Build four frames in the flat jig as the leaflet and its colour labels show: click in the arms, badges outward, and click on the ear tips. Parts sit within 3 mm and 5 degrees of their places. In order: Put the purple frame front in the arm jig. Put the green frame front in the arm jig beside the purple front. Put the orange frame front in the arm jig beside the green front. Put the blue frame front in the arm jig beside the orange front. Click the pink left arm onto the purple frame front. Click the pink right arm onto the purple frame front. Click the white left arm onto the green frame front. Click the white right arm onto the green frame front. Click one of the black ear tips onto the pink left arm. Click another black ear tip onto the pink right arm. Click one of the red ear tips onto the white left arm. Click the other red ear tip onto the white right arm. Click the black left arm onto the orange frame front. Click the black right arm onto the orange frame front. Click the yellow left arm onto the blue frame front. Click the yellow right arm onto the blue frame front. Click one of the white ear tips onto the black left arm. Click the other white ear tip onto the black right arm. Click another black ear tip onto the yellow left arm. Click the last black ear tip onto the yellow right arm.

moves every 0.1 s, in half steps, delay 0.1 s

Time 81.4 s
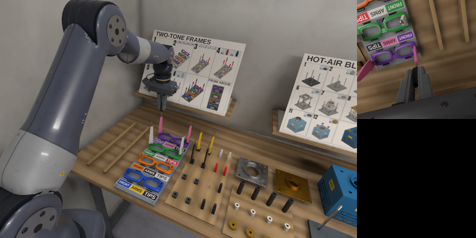C534 R490606423500600500409500542009e459518350

R499504498
R499512498
R499516498
R500518497
R500528497
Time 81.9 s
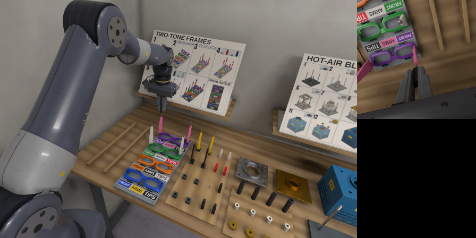C534 R490607423500600501409500542009e460519350

R500538497
R499540498
R499540496500498500500
R499528496
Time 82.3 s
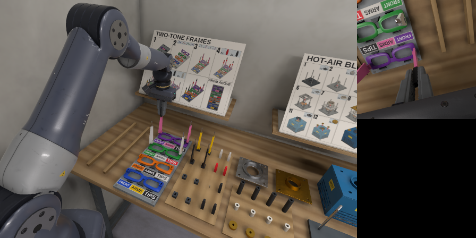C534 R490614423500600501409500542009e460521352

hold
R500520497
R500512497
R500502497
